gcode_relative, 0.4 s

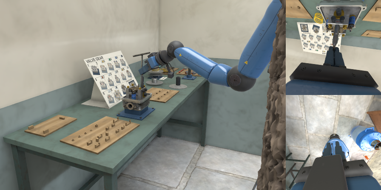R 284 -488 96, 0 0 -100, -81 -58 0, 16. L 724 185 228, 84 5 -54, -6 100 0, 7. Base. Camera -104 1084 484, 65 -70 -30, -74 -68 0

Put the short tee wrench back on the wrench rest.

T1 G91 G1 X0.0 Y0.0 Z0.0 A0.0 B0.0 C0.0 S15.0
T2 G91 G1 X-1.7 Y2.5 Z28.9 A-0.1 B0.0 C1.0 S0.0
